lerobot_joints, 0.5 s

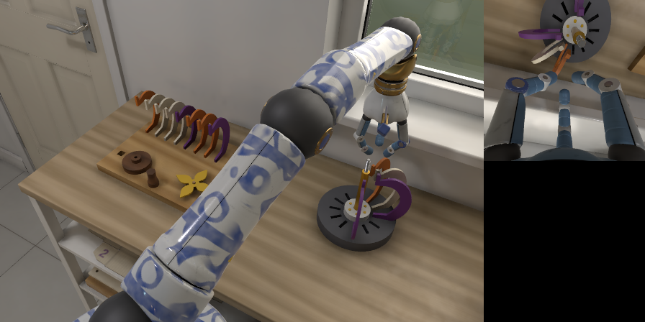R joints 14 57 11 42 -12 80 -80, 681 -119 184, 2 -5 -100, 27 96 -4, 25, tips 0 -21 147, 18 11 147, -18 11 147. Torso joints 572. Base. Camera -81 -254 816, 62 39 -68, 52 -85 -2
{"j1.pos": 13.8, "j2.pos": 56.7, "j3.pos": 11.0, "j4.pos": 42.2, "j5.pos": -11.9, "j6.pos": 80.3, "j7.pos": -80.2, "grip.pos": 18, "thumb_x.pos": 0.0, "thumb_y.pos": -20.7, "thumb_z.pos": 146.7, "index_x.pos": 17.8, "index_y.pos": 10.8, "index_z.pos": 146.7, "middle_x.pos": -17.7, "middle_y.pos": 10.5, "middle_z.pos": 146.6, "t1.pos": 572.1, "forward.pos": 0.0, "left.pos": 0.0, "turn_left.pos": 0.0}

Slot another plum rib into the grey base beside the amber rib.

{"j1.pos": 5.5, "j2.pos": 50.5, "j3.pos": 12.6, "j4.pos": 54.1, "j5.pos": -12.0, "j6.pos": 75.4, "j7.pos": -73.3, "grip.pos": 18, "thumb_x.pos": 0.0, "thumb_y.pos": -21.0, "thumb_z.pos": 147.2, "index_x.pos": 17.7, "index_y.pos": 10.6, "index_z.pos": 146.9, "middle_x.pos": -18.2, "middle_y.pos": 10.8, "middle_z.pos": 146.3, "t1.pos": 572.1, "forward.pos": 0.0, "left.pos": 0.0, "turn_left.pos": 0.0}
